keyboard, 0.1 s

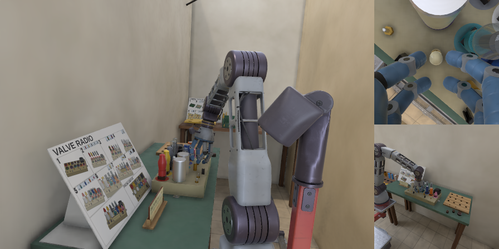R 67 346 1043, -20 97 -13, -57 -1 82, 22, tips 19 -19 146, 18 19 146, -18 16 146, -18 -15 146. Base. Camera 426, 1 18 98, 100 -4 0

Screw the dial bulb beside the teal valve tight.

> w1 q1 x9 thumb 0 1 0 index 0 -1 0 middle 0 -1 0
